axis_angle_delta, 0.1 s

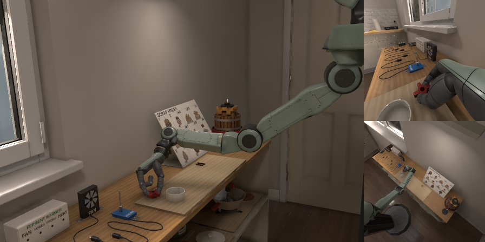R 542 541 835, -57 23 -79, 38 92 0, 10, tips 20 35 148, 21 77 150, 8 52 83, -13 48 74. Camera -532 1279 1408, 75 -63 -22, -65 -76 -4

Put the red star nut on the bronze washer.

position: 1.2 -2.6 2.1; rotation: 0.62 -0.33 -0.71 0.7; gripper: 0.0; thumb: 0.2 1.5 -0.4; index: 0.2 -1.6 -0.4; middle: 0.0 0.0 -0.3; ring: 0.0 0.1 -0.2
